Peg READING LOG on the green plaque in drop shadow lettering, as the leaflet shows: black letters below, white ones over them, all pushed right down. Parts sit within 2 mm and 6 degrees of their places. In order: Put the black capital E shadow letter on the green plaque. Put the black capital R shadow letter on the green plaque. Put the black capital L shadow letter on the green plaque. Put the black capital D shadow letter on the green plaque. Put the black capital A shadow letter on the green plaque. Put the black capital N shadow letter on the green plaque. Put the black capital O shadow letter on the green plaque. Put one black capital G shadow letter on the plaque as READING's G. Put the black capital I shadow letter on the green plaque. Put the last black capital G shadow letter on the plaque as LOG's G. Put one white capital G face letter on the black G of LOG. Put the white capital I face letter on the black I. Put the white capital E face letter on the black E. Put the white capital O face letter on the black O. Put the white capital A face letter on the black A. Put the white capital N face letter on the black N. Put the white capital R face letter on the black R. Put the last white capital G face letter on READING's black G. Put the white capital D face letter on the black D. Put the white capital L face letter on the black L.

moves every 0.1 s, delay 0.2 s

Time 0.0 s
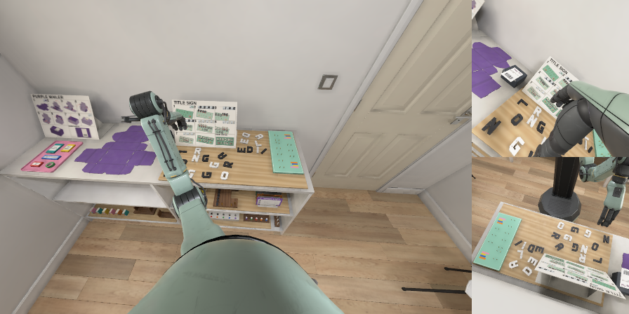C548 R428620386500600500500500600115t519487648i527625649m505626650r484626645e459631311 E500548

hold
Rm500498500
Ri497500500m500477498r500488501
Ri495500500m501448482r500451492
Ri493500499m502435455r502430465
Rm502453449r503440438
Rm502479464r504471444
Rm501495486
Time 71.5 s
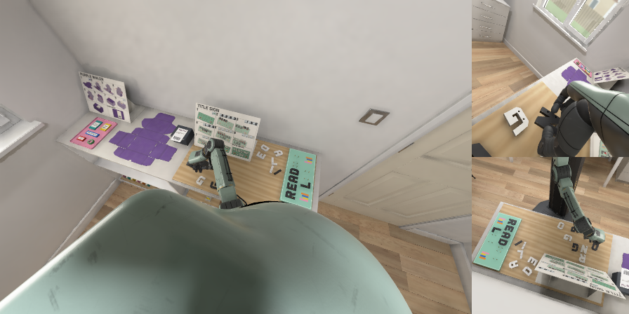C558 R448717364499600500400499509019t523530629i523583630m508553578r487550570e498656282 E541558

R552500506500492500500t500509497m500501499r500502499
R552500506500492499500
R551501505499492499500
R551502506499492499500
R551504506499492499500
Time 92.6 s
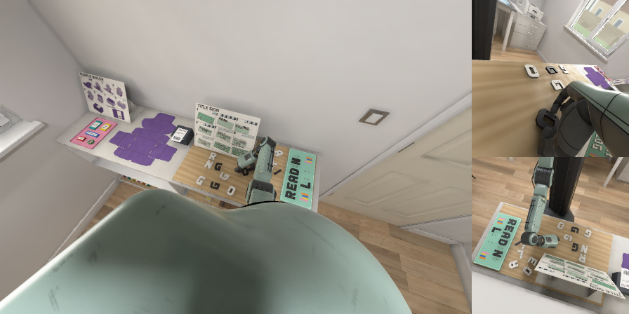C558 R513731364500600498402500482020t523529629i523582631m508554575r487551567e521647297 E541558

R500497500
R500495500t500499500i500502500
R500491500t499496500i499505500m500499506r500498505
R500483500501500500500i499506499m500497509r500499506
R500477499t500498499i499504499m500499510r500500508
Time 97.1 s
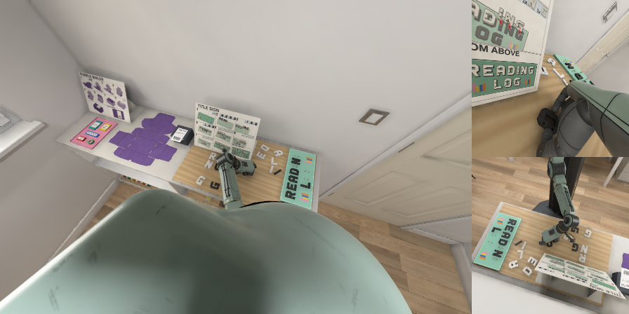C558 R514731362500600500598500521026t522525628i522588630m508553589r487548580e501661268 E541558

Rt500510500i501490500
R500496500t500501500i500499500
R500492500t500503498i500497498m500500497r500501497
R502483500t501507496i501494496m500500496r500500496
R506474500500498500500t501507497i501493497
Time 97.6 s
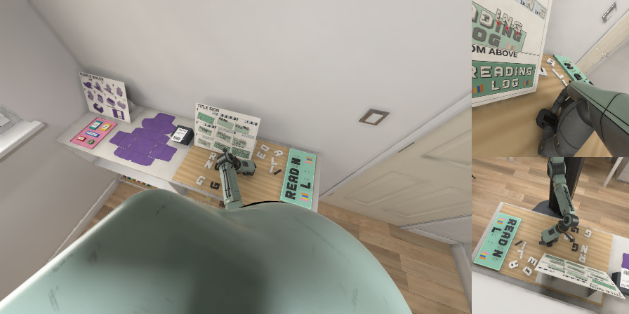C558 R514729362500600500598500521019t522529629i523583630m508553588r487549578e501662267 E541558

R521474497500493500500t501509497i502491497m500500496r500500497
R538480495500489500500t500509498m500500496r500500497
R547488494500486500500i501491497m500500496r500500497
R550495494500485500500m500500496r500501497
R550499494500485499500m500500496r500501497
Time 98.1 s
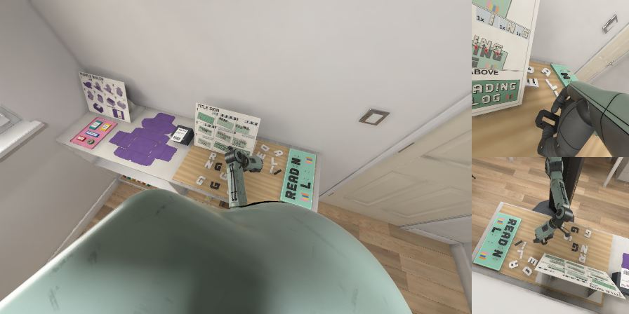C558 R529718361499600500593501536019t522530629i523583630m508553582r487548573e506663260 E541558

R550500494501485499500
R550501493501484499500m500501497r500501497
R551501493501484499500
R551500494501485500500
R551500494500485500500m500500499r500501498
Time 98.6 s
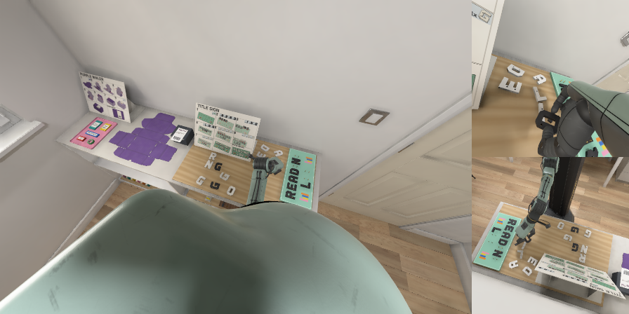C558 R557718357500600500578501562019t522530629i523583630m508554577r487550569e510664253 E541558

R551500494500485499500
R550500495501485499500
R550500494501485499500
R550500493500485499500
R550501494500485500500
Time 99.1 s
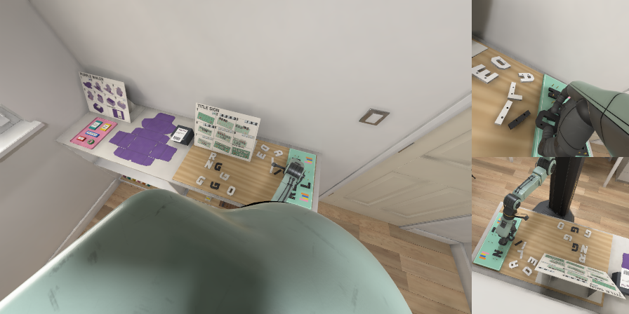C558 R584718354499600500556501583019t522530629i523583630m508554576r487551567e520663258 E541558

R549502495501485500500
R542505495501487500500
R532508495500491500500
R517510497500495501500
R505510499
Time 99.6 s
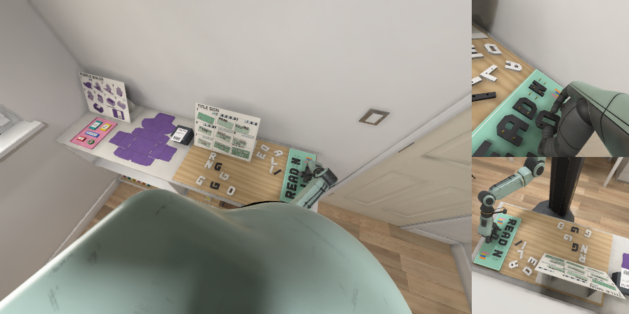C558 R608720351498600500534500594019t522530629i523583630m508554576r487551567e537657266 E541558

R500506500
hold
hold
hold
hold
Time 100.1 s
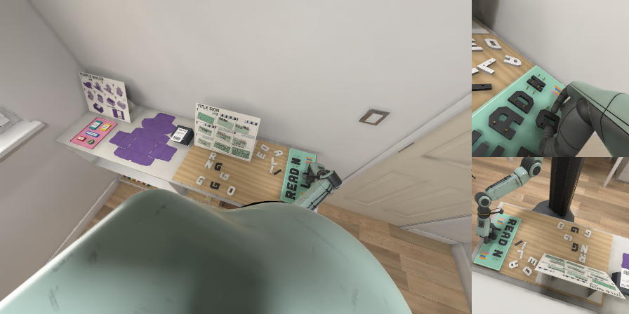C558 R610723351498600500533501595019t522530629i523583630m508554576r487551567e539656267 E541558

hold
hold
R500501500501500503500
R501501500502500506500
R502501499502500507500
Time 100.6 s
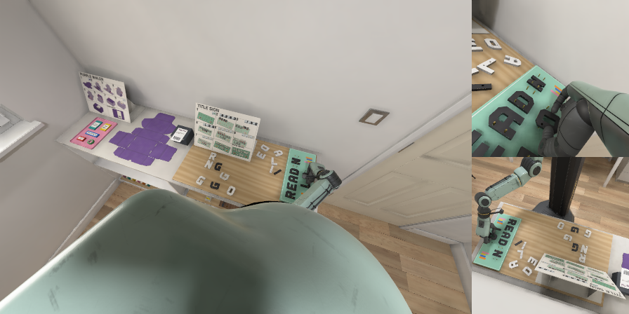C558 R610723351496600501533501595019t522530629i523583630m508554576r487551567e540656267 E541558

R502501499502500507500
R501500500503501507500
R501500500503501506500
R501501500
R502502500500500501500
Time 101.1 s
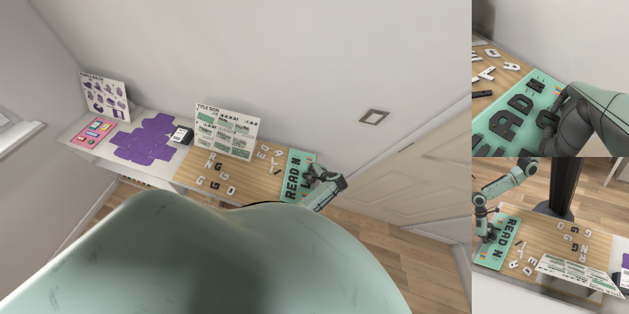C558 R610723351483598506533500594019t522530629i523583630m508554576r487551567e545654268 E541558

R501503501
R500503500
hold
hold
hold
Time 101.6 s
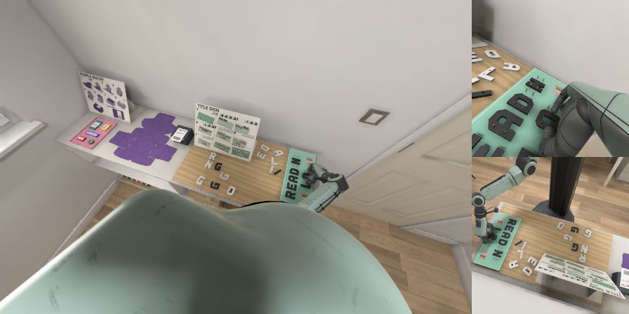C558 R610725351482598506533501594019t522530629i523583630m508554576r487551567e546653269 E541558

R500503500500500501500
R500505500
R500505500499500501500
R500503500499500501500
R500502500500500501500
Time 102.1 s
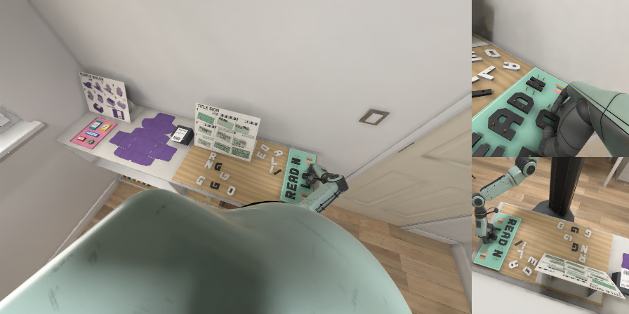C558 R610726351481598505533502594019t522530629i523583630m508554576r487551567e547652269 E541558

R500501500
hold
hold
Rt501505498i501496499
R500500500t500501500i500500501
R500498500t500499500i500501500
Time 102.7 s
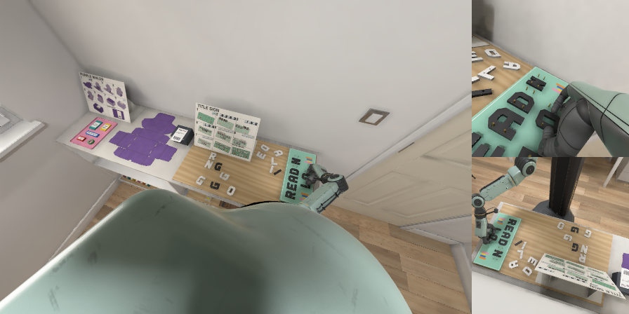C558 R610727351480598505533502594019t522530629i523583630m508554576r487551567e547652270 E541558

R500497500
R500493500t500498500i500502499
R498488500t500495500i499504500m500499505r500498505
R489484500500503501500t499492502i498507503m500500507r500499506
R477483499500508501500t497492506i498509507m500500507r500500508
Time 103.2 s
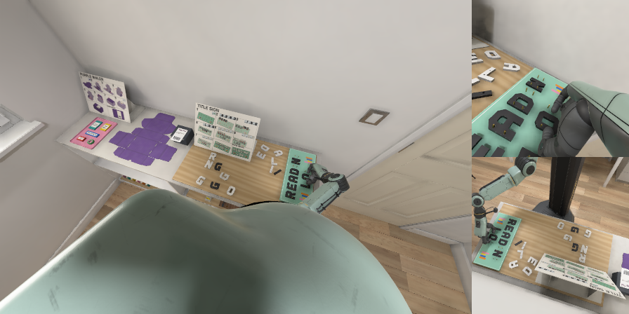C558 R610723351480598505533502594022t522527629i523585630m508553577r487551568e546653269 E541558

R464487499501512502500t497495505m500500507r500499507
R454493498501514502500t498497503i499503503m500499506r500499506
R449497498501516502500t500498502m500499505
R447499498502517503500m500500503
R447500498502517503500t501500501
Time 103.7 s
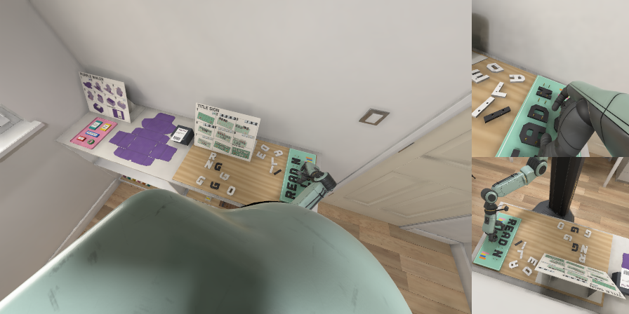C558 R590717350479597511554502584035t519519635i520594637m508552588r487549579e526662258 E541558

R448500498502517503500r500499501
R450500498502516502500
R453500498502515502500
R455500498502514502500
R456501498502514502500
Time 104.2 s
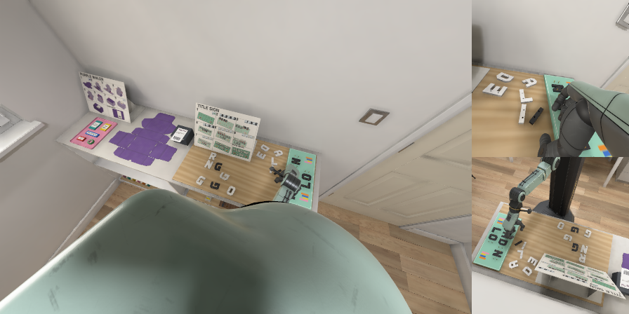C558 R560717350481596522579501561035t520519636i520594637m508553589r487548580e507665242 E541558

R458501498503513502500
R459500498503513502500
R459500497502513502500
R459501497502513502500
R460502496503513502500
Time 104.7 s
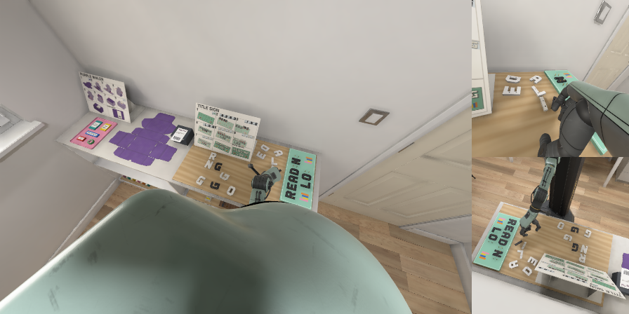C558 R536717349487594531592500538035t520519636i520594637m508553589r487548580e505665231 E541558

R460502495503512502500
R460502494503512502500
R460502493503512501500
R459502493503512501500
R456502493503512502500
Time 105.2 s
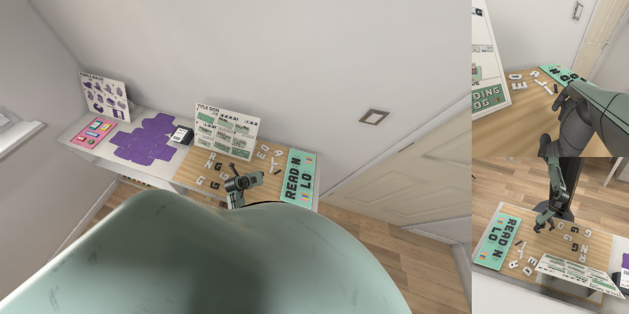C558 R517717346494592539599499517035t520519636i520594637m508553589r487548580e509665230 E541558

R454502493502512502500
R451502493502513501500
R448502493502513501500
R446503492501513501500
R447504492501513501500
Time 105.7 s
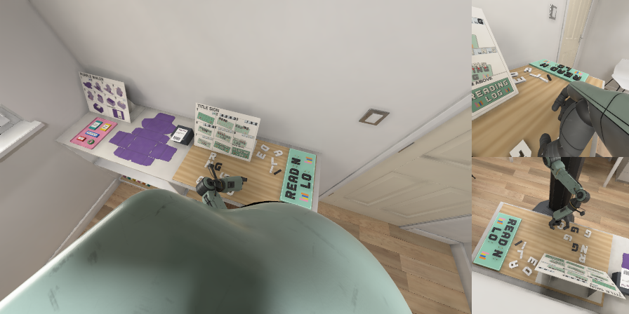C558 R488717342506588547599499489035t520519636i520594637m508553589r487548580e505665243 E541558

R449510493501512501500
R453517494501511501500
R470523496500507501500
R487526498498503501500
R497521499
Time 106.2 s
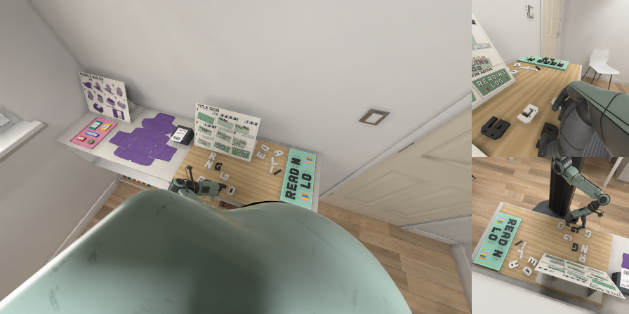C558 R467724338515586549596499472035t520519636i520594637m508553589r487548580e490662257 E541558

R500511500
R501505500
hold
hold
R500501500500500500500
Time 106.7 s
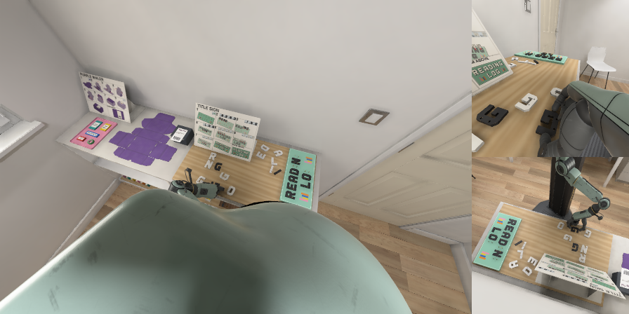C558 R466730338515587548596500471035t521519636i520594637m508553589r487548580e487662259 E541558

Rt500499500
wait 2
R500502500t500503494i501497494
R500503500t501505493i502495493
Ri501495495
R500499501t500500502i500499501
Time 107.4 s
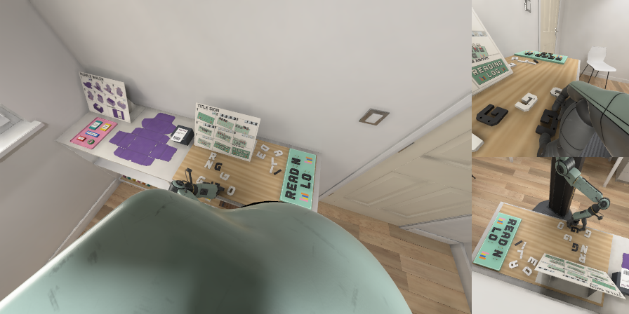C558 R466731338515587548596500471031t521521631i521591632m508553589r487548580e487662259 E541558

R500496500t499502503i500497502m500500498r500501498
R500491500m500500496r500500497
R502482501t500504499i501496498r500500496
R507474503m500500496r500500496
R522475509t501505498i501495498m500500496
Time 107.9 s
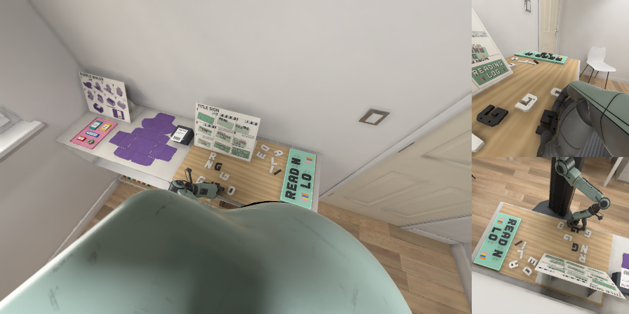C558 R466728338515587548596500471029t521522633i522589633m508553587r487548578e488662258 E541558

R538481515m500500496r500501497
R547490518t500507498i500494498m500500497r500501497
R549496519m500500497r500501497
R549499519501501499500
R548499520t500508498i501492498m500501497r500501497
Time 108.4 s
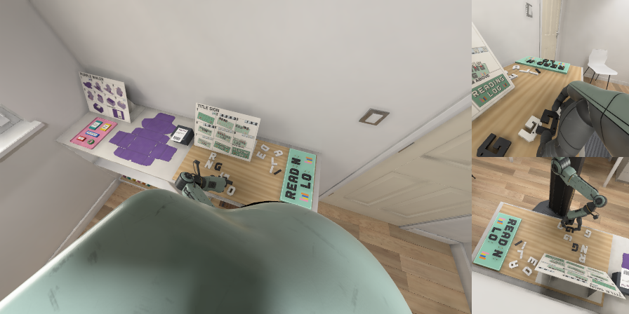C558 R486718346514587547596500471029t521522632i522589632m508553581r487550572e497664255 E541558

R548500519t500509498
R549500519
R549500520501501500500i501491497m500500498r500501498
R549500520
R549500519
